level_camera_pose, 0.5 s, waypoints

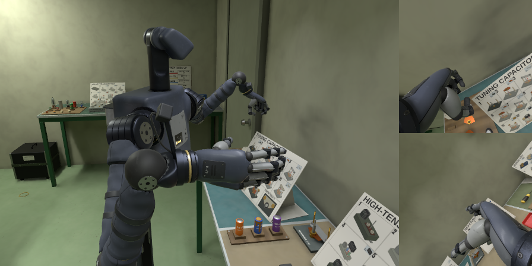R 109 201 510, 62 4 79, 79 1 -62, 96, tips 15 -12 123, 21 106 124, 4 106 125, -13 107 122, -28 104 102. L 307 360 1362, 1 100 -5, -98 0 -19, 16, tips 17 -25 106, 17 -69 107, 7 -44 74, -10 -40 66, -22 -39 60. Base. Camera 711, 0 32 95, 100 0 0
R527550377562504579579501438096t500500500i500500500m500500500r500500500l500500500 L577590591501600495402500481016t500500500i500500500m500500500r500500500l500500500 B500500500

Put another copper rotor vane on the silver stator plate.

L573587595500600500402500482016t500499500
